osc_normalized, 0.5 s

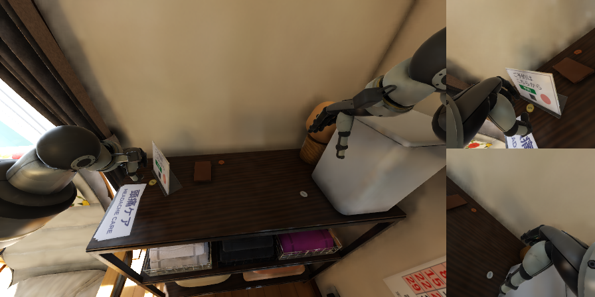R 532 -271 221, 0 0 -100, 100 0 0, 81, tips 13 -10 103, 18 89 104, 3 90 105, -11 90 102, -24 88 86. L 592 189 97, 2 -11 -99, -100 -4 -2, 17, tips 14 -19 92, 14 -60 92, 5 -36 62, -9 -33 55, -18 -33 50. Camera 275 -9 417, 78 -8 -62, -10 -99 0

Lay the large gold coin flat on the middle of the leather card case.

[0.000, 0.001, 0.000, 0.000, 0.000, 0.000, -1.00, 0.000, 0.000, 0.000, 0.000, 0.000, 0.000, 0.000, 0.000, 0.000, 0.000, 0.000, 0.000, 0.000, 0.000, 0.000, 0.221, 0.073, -0.411, -0.214, -0.020, 0.402, 0.53, 0.005, 0.004, -0.009, 0.000, 0.000, 0.000, 0.000, 0.000, 0.000, 0.000, 0.000, 0.000, 0.000, 0.000, 0.000]
